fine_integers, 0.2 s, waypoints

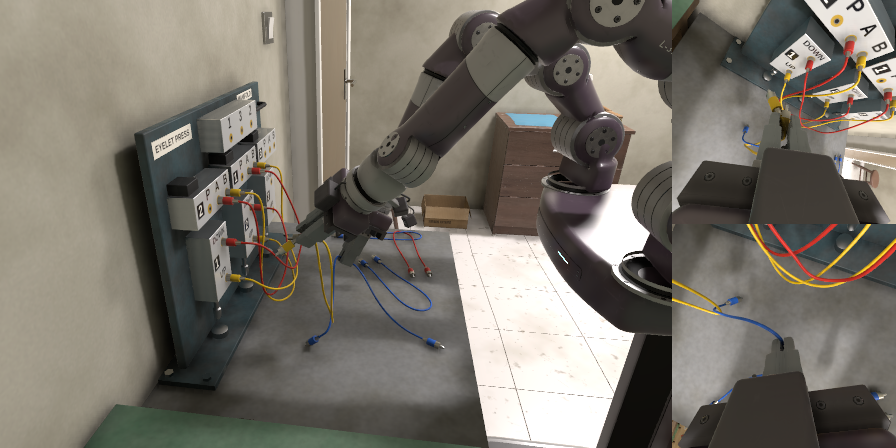R 529 -58 122, 43 28 -86, 53 -85 -1, 3. L 572 126 266, 68 -26 -68, 15 -86 48, 13. Base. Camera 430 777 592, 13 -90 -42, -99 -14 0
52858,-5780,12224,-27718,-7946,-7703,289,57233,12554,26559,25168,4486,9543,1257,0,0,0

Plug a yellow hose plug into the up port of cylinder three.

52858,-5780,15224,-26444,-10000,-7610,0,54967,14247,25559,25863,3369,9685,0,-11,32,-1
